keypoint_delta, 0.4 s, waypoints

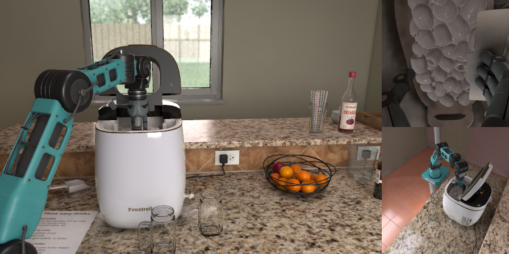R -170 302 1051, 0 100 1, -10 -1 100, 79, tips 0 -48 122, 19 48 123, 0 47 123, -19 47 123. Camera 600, 0 25 97, 100 0 0

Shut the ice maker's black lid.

R491449487518512532519482539t500499500i500497500m500501500r500500500
